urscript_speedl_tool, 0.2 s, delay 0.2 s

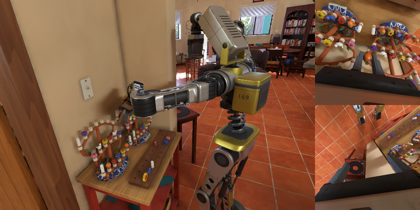R 240 127 1142, 0 100 0, -72 0 -69, 110. L -203 436 894, -39 91 16, -36 1 -93, 25. Base. Camera 1456, -2 38 92, 100 6 0

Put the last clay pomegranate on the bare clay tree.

speedl(in_tool([0.000, 0.000, 0.000, 0.00, 0.00, 0.00]), a=5) # right
rq_move(0) # right
speedl(in_tool([-0.133, 0.186, -0.040, 0.00, 0.00, 0.00]), a=5) # left
rq_move(204) # left
set_base([0.000, 0.000, 0.00])
